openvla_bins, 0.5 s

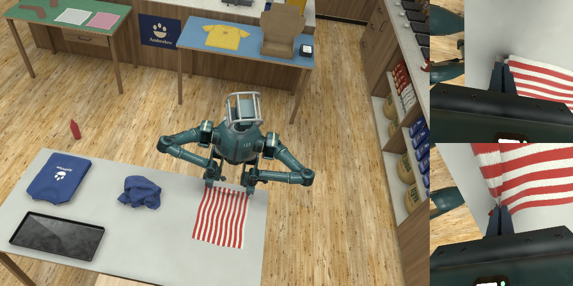R -32 272 2111, -6 65 76, -19 74 -65, 3. L 212 317 2095, -8 65 75, -17 74 -66, 2. Base. Camera 2618, 7 -66 -75

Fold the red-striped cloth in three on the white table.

126 132 99 159 134 127 11 125 132 99 159 133 127 1 128 128 128
